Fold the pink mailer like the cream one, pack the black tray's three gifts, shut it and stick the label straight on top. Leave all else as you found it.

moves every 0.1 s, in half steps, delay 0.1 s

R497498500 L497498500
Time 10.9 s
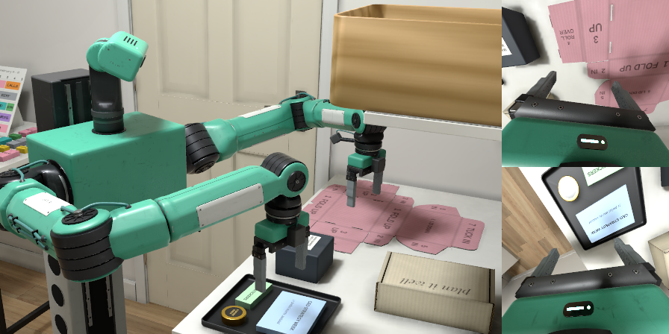C520 R513658512500600500570500572110e432617469 L573660618500600501569500572110e537623702

R497496500 L497496500
R497490500e501494501 L497490500e503490497
R497482500e501486501 L497482500e503482497
R497476500e501480501 L497474500e503474497
R497470500e501474501 L497470500e503468497
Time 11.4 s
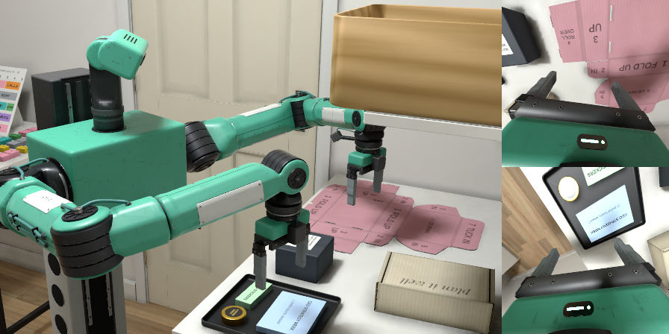C520 R513656512500600500570500572110e432615469 L573658618500600501569500572110e537621702

R497464500e501466501 L497462500e503462497
R497458500e501460501 L497456500e503458497
R497452500e503456503 L497450500e503454497
R497444500e503454503 L497446500e503452497
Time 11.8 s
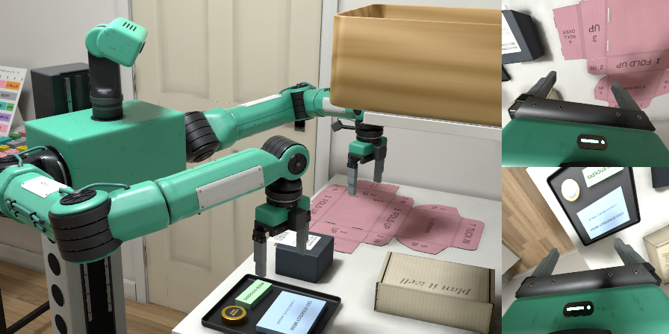C520 R513647512500600500570500572110e432604470 L573649618500600501569500572110e537611702

R497448500e503456503 L496448499e503452497
R497454500e501458501 L496452499e503454497
R497458500e501460501 L497456500e503456497
R497458500e501460501 L497458500e501456499
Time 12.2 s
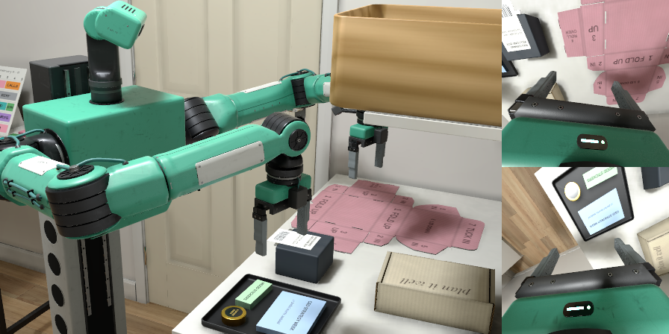C520 R513637512500600500570500572110e432597470 L573639618500600500569500572110e537604702

R497458500e501462501 L497456500e501456499
R497458500e501464501 L497458500e503458497
R496458499e501462501 L497458500e503458497
R497460500e501462501 L497458500e503458497
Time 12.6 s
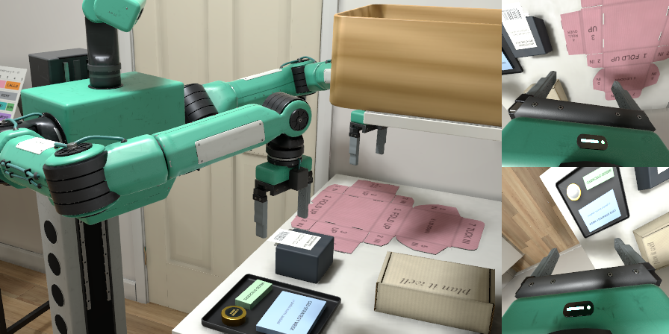C520 R513628512500600500570500572110e432588470 L573630618500600500569500572110e537594702

R496460502e503462503 L496458502e501458499
R496460502e503466503 L496460502e501462499
R497464500e501468501 L497462500e503464497
R497464500e503466500 L497464500e503462497
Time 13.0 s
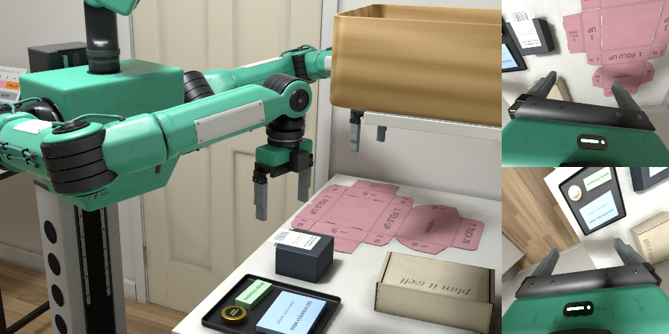C520 R513619512500600500570500572110e432577470 L573621618500600501569500572110e537584702

R497458500e503462500 L497458500e503456497
R496452499e503458503 L496452499e503454497
R496460499e503462503 L496458499e503458497
R497464500e503466503 L497462500e503462497
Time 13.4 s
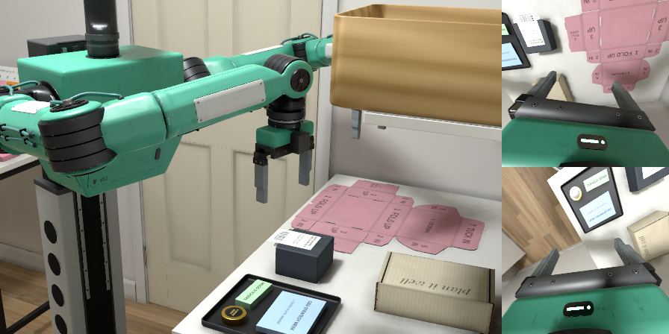C520 R513610512500600500570500572110e431568470 L573612618500600500569500572110e537575702

R497466500e504468501 L497464500e503464497
R497460500e504464501 L497460500e503458497
R497456500e501458501 L496456502e501454499
R496454502e503458503 L496454502e503454497
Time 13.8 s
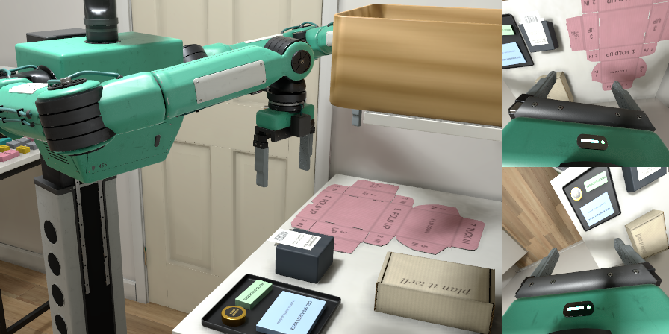C520 R513602512500600500570500572110e432560470 L573604618500600501569500572110e537567702

R494456500e503460503 L497454500e503454497
R497460500e503464503 L497460500e503458497
R497462500e503464503 L496460499e503460497
R497460500e503464503 L496460499e503460497
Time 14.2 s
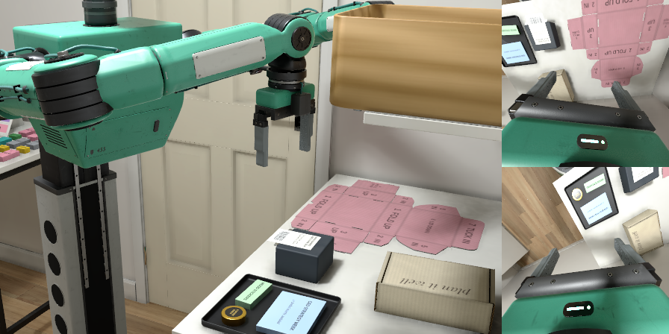C520 R513594512500600500570500572110e432553470 L573596618500600501569500572110e537560702

R496460499e503464503 L497460500e503460497
R494464500e503468500 L497464500e503464497
R496462502e504464501 L497460500e503460497
R497456500e503458503 L494456500e503454497
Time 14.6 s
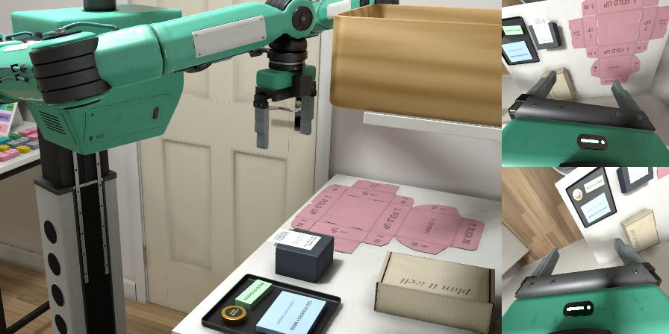C520 R513586512500600500570500572110e431545470 L573588618500600500569500572110e537552702

R497456500e503460503 L494454500e503454497
R496458499e503462503 L497456500e503456497
R496462499e503464503 L497462500e503460497
R497468500e504470501 L497468500e503464497
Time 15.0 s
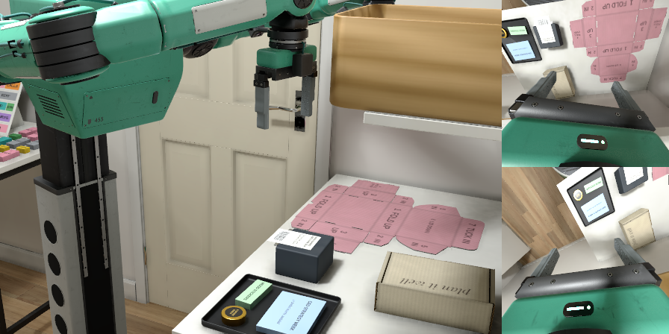C520 R513576512500600500570500572110e431536470 L573579618500600501569500572110e537543702

R497476500e504474501 L497474500e501466499
R496484502e503482500 L496484499e501474499
R494490500 L496490499
hold
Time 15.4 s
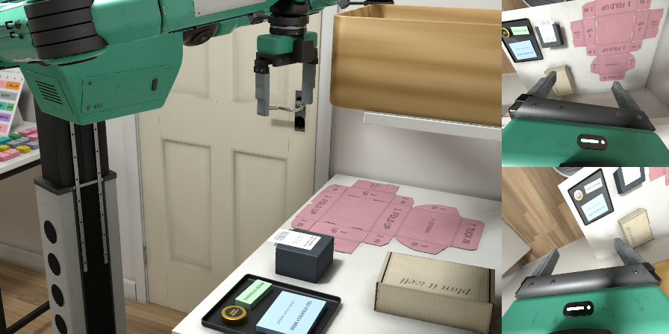C520 R513572512500600500570501572110e432530469 L573573618500600501569500572110e537536703

hold
hold
R497496500 L496496502
hold
B499501504
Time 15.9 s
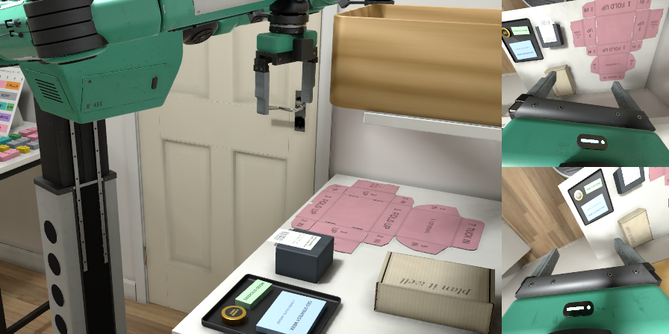C520 R513571512500600500570500572110e431530469 L573573618500600501569500572110e537536703

B497502514
B495503528
B493505542
B490507553
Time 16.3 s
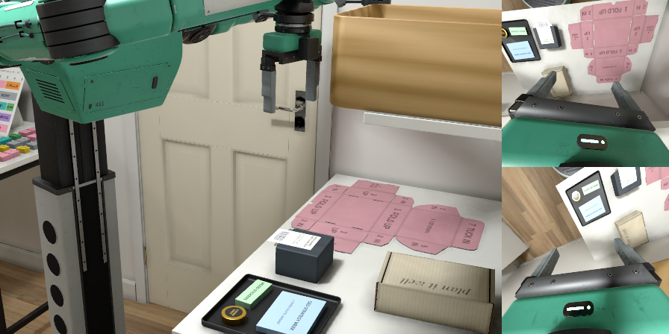C520 R517571517500600500566500575110e437530472 L572573626500600501566499575110e532536710

B488508561
B487509568
B486509572
B486509572
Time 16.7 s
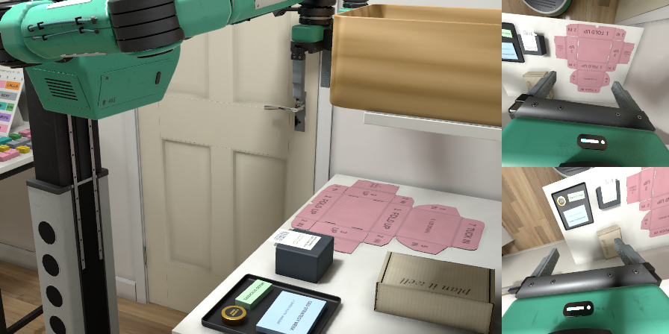C520 R532571551500600500549501587110e466530491 L563573669500600500549500587110e502536745

B487508569
B488508564
B489507556
B492506546
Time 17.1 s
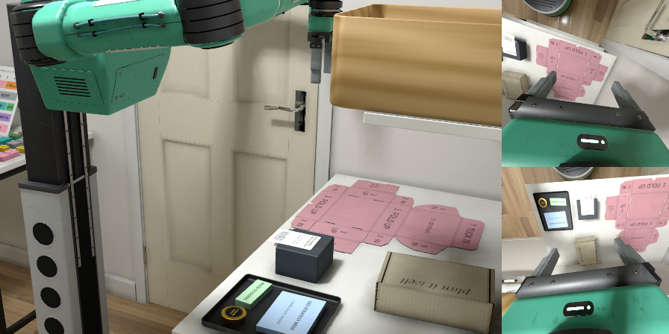C520 R538571581500600499532501595110e482530507 L547573703500600500532500595110e478536764

B494504533
B497503519
hold
hold
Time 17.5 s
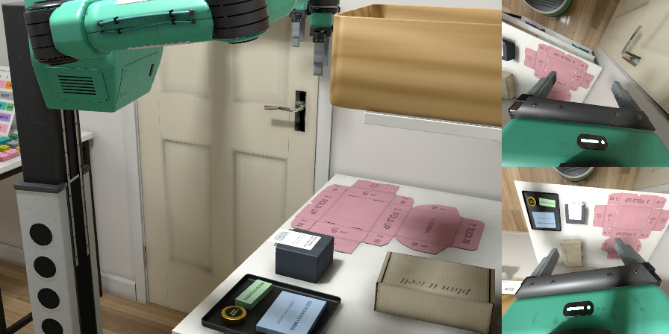C520 R539571599500600499522501598110e492530520 L535573721500600500522500598110e461536774

hold
hold
hold
hold
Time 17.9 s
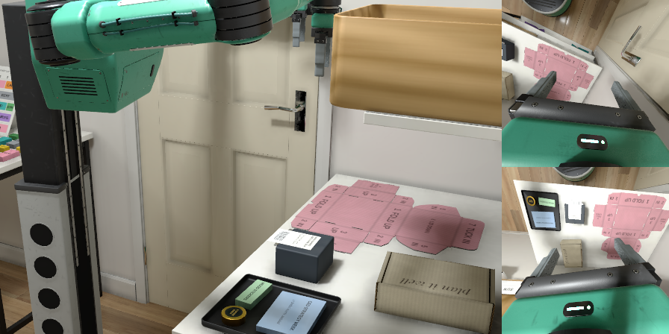C520 R540571598500600500522500598110e492530520 L535573720500600501522500598110e461536774

hold
hold
hold
hold
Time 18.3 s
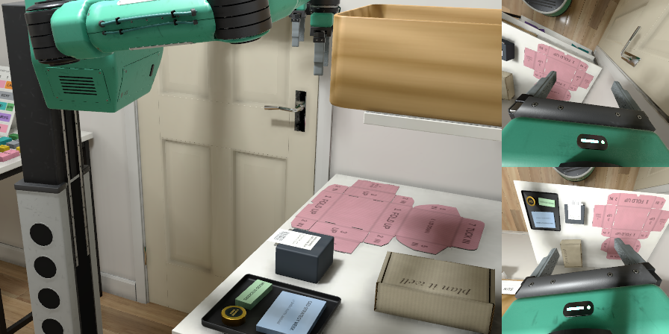C520 R539571599500600500522500598110e492530520 L535573721500600500522500598110e461536774

L501496499501500499500
L508494497501502496500
L515492495503504494500
L524490492505504494500
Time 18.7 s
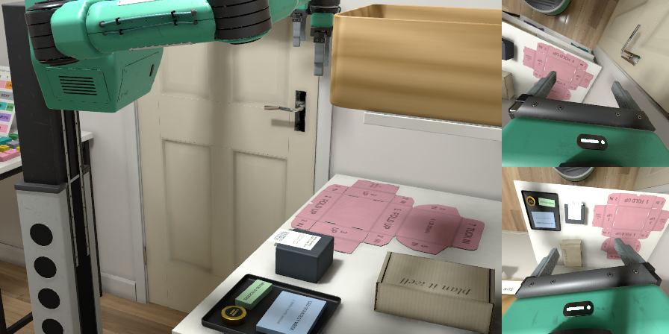C520 R539571598500600500522500598110e492530520 L537573720502600501523499597110e462535773

L532490489505506491500e528490488
R497498497 L539488487507508490500e533492485
L545488484505510488500e536488482
L550488478507512487500e542490479
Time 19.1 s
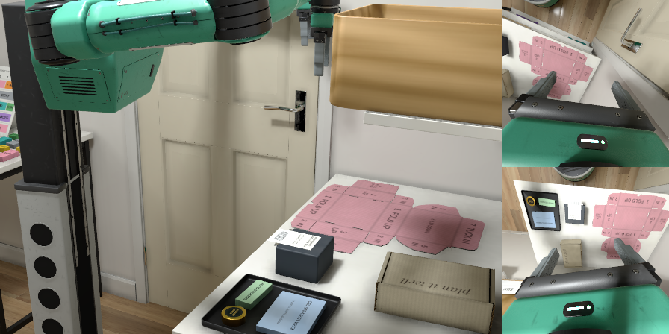C520 R539571598500600500522500598110e492530520 L544571719507600505527493596110e467533771

L554488471508512486500e549494474
L560490463507514484500e551494471
L565492457504516484500e554500468
L569496449504518484500e558506464
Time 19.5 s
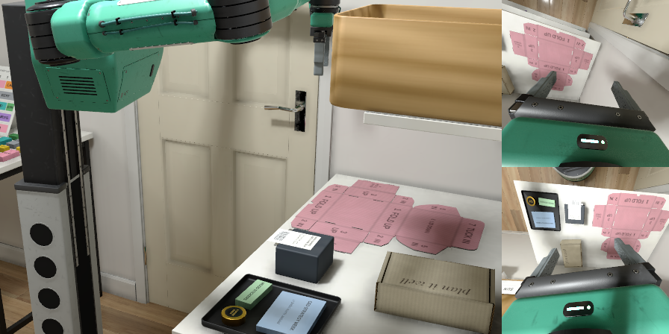C520 R539571598500600500522500598110e492529520 L559569712519598509536485592110e479532765

L570502442504520484500e558510461
L571506432502520483500e564522455
L571512427499520483500e561532455
L568520421498522485500e558538453
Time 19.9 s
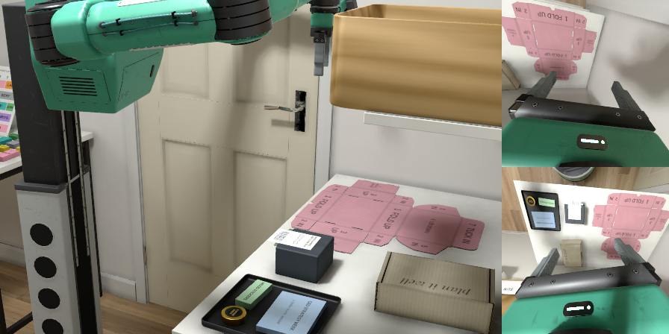C520 R539571598500600500522500598110e492530520 L573570701529595507546479586110e488534758

L565526418495522485500e560552447
Re501498501 L561532414494520486500e556562446
L556542413492518488500e550566443
L551552416491518489500e543576442
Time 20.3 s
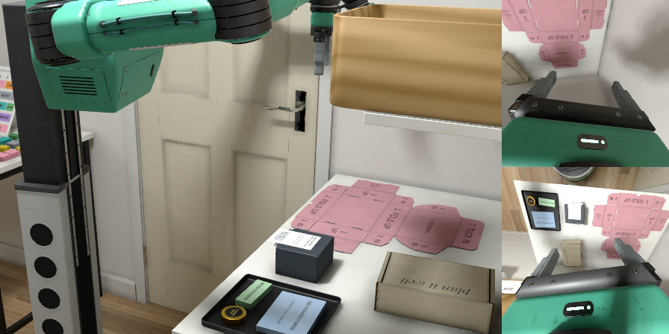C520 R539571598500600500522500598110e492530520 L590578681540591497558477578110e503548745

L547558421488516489500e535584442
L540564425487512491500e523590443
L532572434486510492500e516598441
L531574444484506493500e507594446
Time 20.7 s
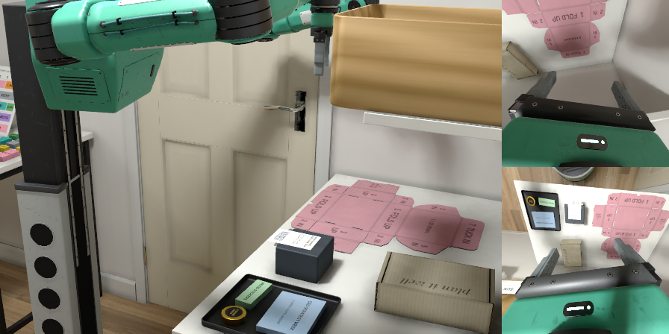C520 R539571598500600500522500598110e492529520 L601591664545588484565480573110e509568733

L525580455483504495500e498596446
L520584464484500496500e488596448
L513590474486498498500e483592451
L508592483486496498500e474588454
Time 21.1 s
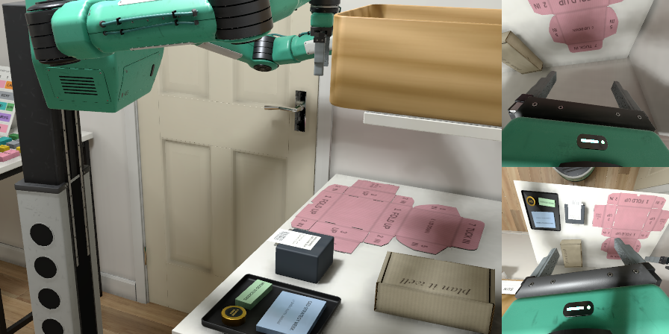C520 R539571598500600500522500598110e492530520 L607610655547584473566487574110e506588723

L501596493486494500500e469584457
L494600500489492503500e466578457
L489600506492492503500e463572460
L483596509492492503500e462562465
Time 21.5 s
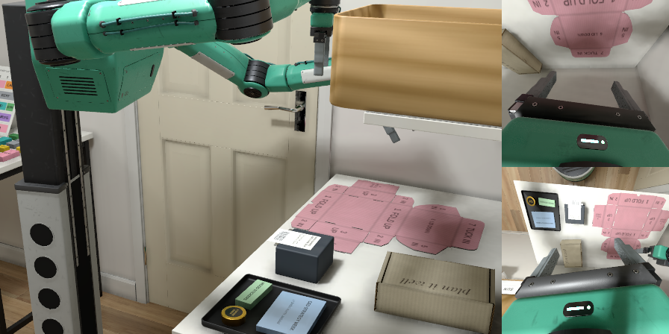C520 R539571598500600500522500598110e492530520 L607630654547582467563495577110e501602716

L479594513493490504500e464554469
L478588515496490504500e465548470
L476578514496492504500e468542473
L475568512497494506500e472534477
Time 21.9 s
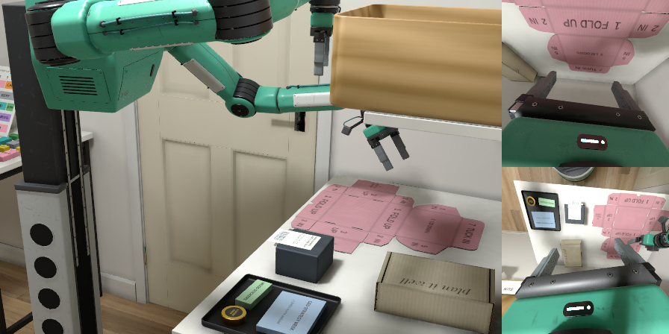C520 R539571598500600500522500598110e492529520 L604651657546582466558501582110e491615710

L478556512499494504500e477526481
L481544509e481518485
L485530508500496503500e488512489
L489518503e495506490
